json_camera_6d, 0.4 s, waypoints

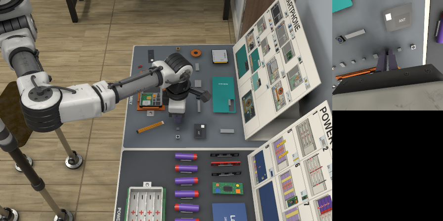R 38 22 1140, 3 62 79, -9 79 -61, 8. Base. Camera 936, -4 -61 -79
{"arm": {"position": [0.038, 0.022, 1.140], "rotation": [0.996, 0.051, -0.077, -0.088, 0.786, -0.612], "gripper": 0.008}, "base": [0.000, 0.000, 0.000]}

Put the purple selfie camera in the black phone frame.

{"arm": {"position": [0.034, 0.013, 1.133], "rotation": [0.996, 0.043, -0.072, -0.079, 0.786, -0.614], "gripper": 0.005}, "base": [0.000, 0.000, 0.001]}
